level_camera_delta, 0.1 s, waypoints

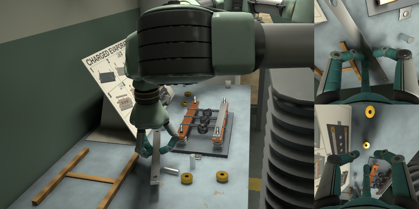R 76 324 994, 0 100 0, 81 0 -59, 40, tips 0 -28 147, 25 14 147, -24 14 147. L -41 396 607, 0 100 0, 100 0 -1, 13, tips 0 24 133, 9 -8 130, -4 -7 132. Base. Camera 1289, -3 39 92, 100 8 0

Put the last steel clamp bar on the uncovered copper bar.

R500500499500499500500t500501500i500500500m501500500 L485495485500479500487t500481488i487511487m512519483 B500500500
